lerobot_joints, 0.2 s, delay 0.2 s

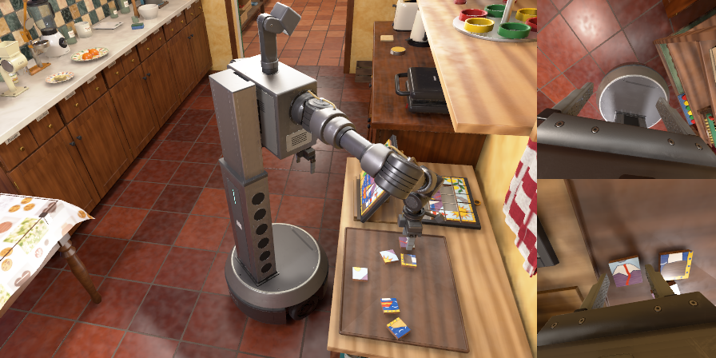R joints 78 99 -114 113 -56 -12 -40, 224 -592 755, 0 0 -100, -64 -77 0, 63. L joints -10 5 -31 116 -2 -105 33, 295 117 643, 0 0 -100, 0 -100 0, 110. Torso joints 694. Base. Camera -652 -1136 1826, 39 68 -63, 83 -55 -7
{"right_j1.pos": 77.9, "right_j2.pos": 98.9, "right_j3.pos": -114.1, "right_j4.pos": 113.5, "right_j5.pos": -55.6, "right_j6.pos": -12.0, "right_j7.pos": -40.0, "right_grip.pos": 57, "left_j1.pos": -9.5, "left_j2.pos": 5.3, "left_j3.pos": -31.1, "left_j4.pos": 115.7, "left_j5.pos": -1.8, "left_j6.pos": -104.9, "left_j7.pos": 33.2, "left_grip.pos": 100, "t1.pos": 694.4, "forward.pos": 0.0, "left.pos": 0.0, "turn_left.pos": 0.0}

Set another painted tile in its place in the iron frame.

{"right_j1.pos": 76.9, "right_j2.pos": 97.9, "right_j3.pos": -115.5, "right_j4.pos": 112.4, "right_j5.pos": -53.2, "right_j6.pos": -12.1, "right_j7.pos": -40.5, "right_grip.pos": 40, "left_j1.pos": -9.5, "left_j2.pos": 5.2, "left_j3.pos": -31.2, "left_j4.pos": 115.7, "left_j5.pos": -1.8, "left_j6.pos": -104.9, "left_j7.pos": 33.3, "left_grip.pos": 100, "t1.pos": 694.4, "forward.pos": 0.0, "left.pos": 0.0, "turn_left.pos": 0.0}
